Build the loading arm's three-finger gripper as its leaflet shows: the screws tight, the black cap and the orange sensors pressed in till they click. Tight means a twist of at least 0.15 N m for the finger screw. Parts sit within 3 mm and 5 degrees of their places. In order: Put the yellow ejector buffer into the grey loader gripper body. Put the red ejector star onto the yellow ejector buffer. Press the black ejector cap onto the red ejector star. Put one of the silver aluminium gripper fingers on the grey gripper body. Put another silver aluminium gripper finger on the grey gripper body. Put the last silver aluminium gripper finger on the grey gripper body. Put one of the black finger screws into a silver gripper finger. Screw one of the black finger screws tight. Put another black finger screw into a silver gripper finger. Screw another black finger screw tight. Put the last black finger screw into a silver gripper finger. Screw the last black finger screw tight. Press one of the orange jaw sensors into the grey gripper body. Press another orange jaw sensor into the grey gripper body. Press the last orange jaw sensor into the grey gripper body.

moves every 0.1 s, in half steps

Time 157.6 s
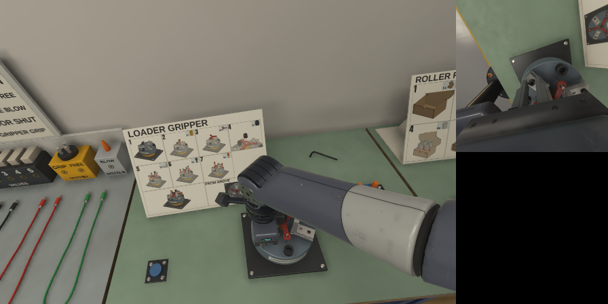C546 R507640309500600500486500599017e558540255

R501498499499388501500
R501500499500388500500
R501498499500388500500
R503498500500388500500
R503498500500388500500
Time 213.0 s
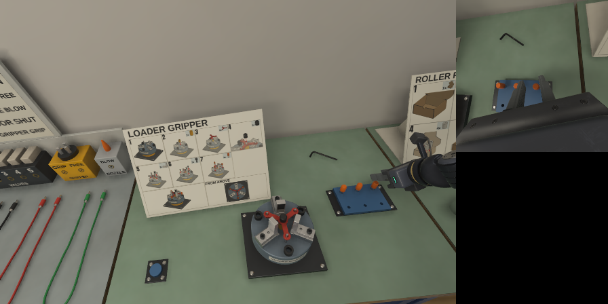C546 R600650358480580557594500533030e598542268

R501530501
R501536501
R501532499
R501526499
R501518499
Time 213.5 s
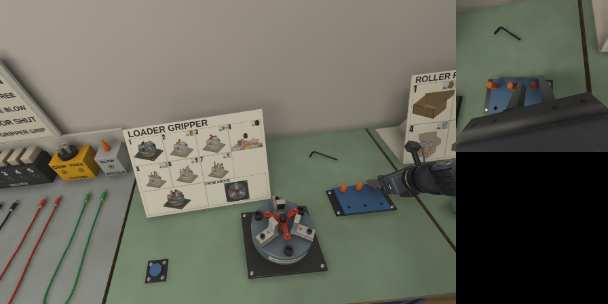C546 R601659358480580557594500533030e600545274

hold
R500502497
hold
R500498500500500500478
hold
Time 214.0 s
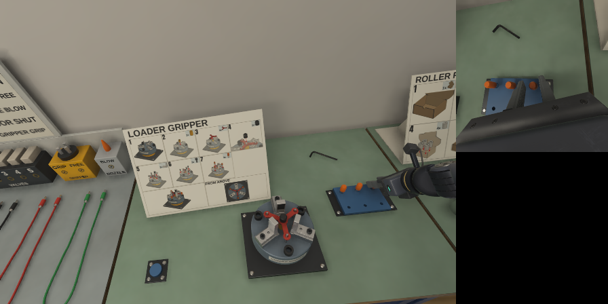C546 R601660358480580557594500533030e600546275

hold
hold
hold
hold
R500494497
R500488497
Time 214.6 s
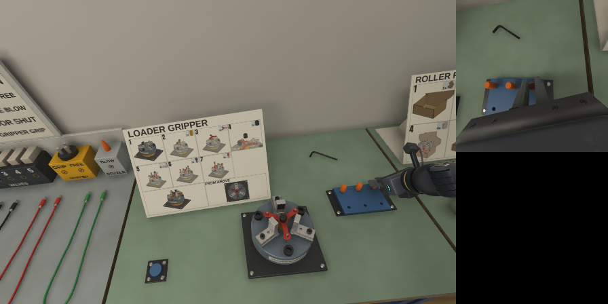C546 R601659358480580557594500533015e600546275

R501476499
R501466499
R500462497
R499464499
R500474500
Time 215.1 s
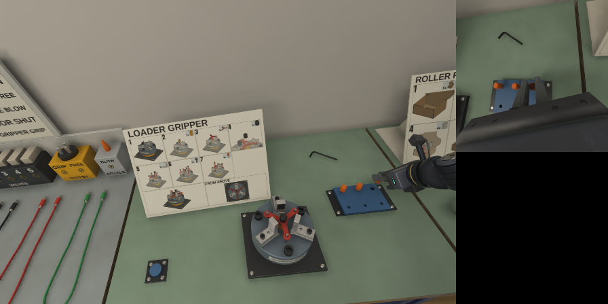C546 R601652358480580557594500533015e598542269

R501486499
R501496499
hold
hold
R486484502503496500500
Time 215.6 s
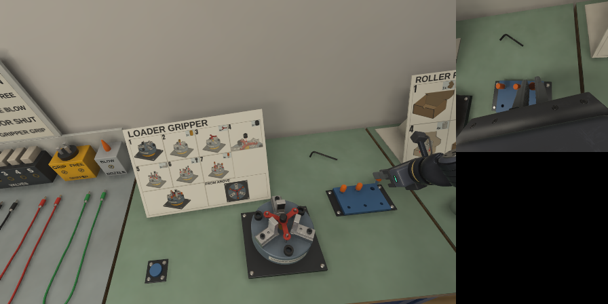C546 R601650358480580557594500533015e598542268

R467470505504492499500
R447454507507488499500
R432446508510484499500
R416442503510480499500
R407446495508478500500
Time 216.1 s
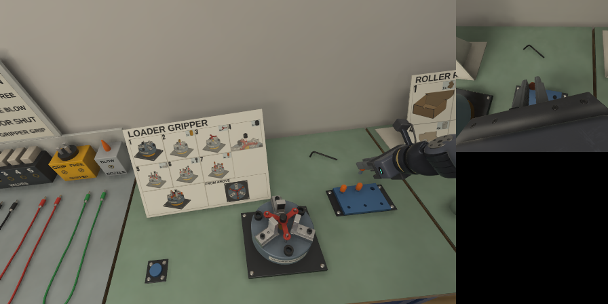C546 R583637360472576559589496546015e592538262

R401450489506478500500
R400454485504476502500
R399458480504476502500
R401466476504476502500
R400470472503474500500
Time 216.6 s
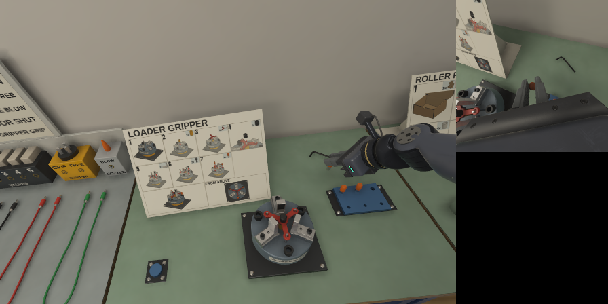C546 R555626355460574555576494564015e585535255

R397474466500474500500
R397480461499474501500
R400486458499474501500
R403492455497474500500
R404498450496474498500
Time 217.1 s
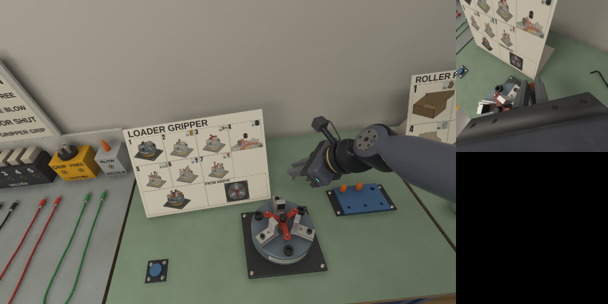C546 R527622344449575542559494581015e579534251

R407506444496474498500
R411514440493476498500
R424520439492478497500
R441522446492480497500
R458522457492486497500
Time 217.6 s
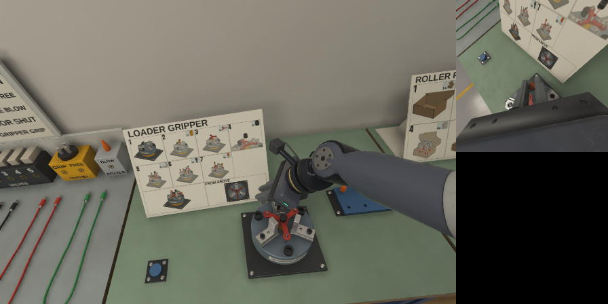C546 R506627330444579526541499591015e573535251

R475518469495492497500
R490518482
R499516493499498501500
R503512500
R503508500
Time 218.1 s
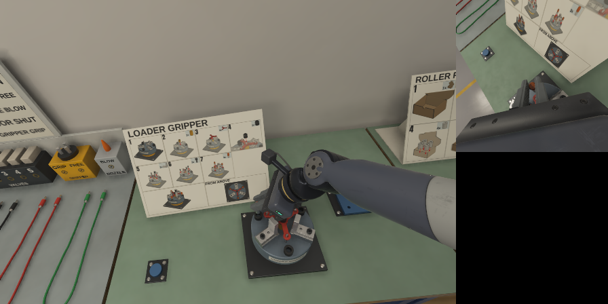C546 R504631327444580523538500592015e571536253

R501504499
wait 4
R504498499
hold
hold
R503498500
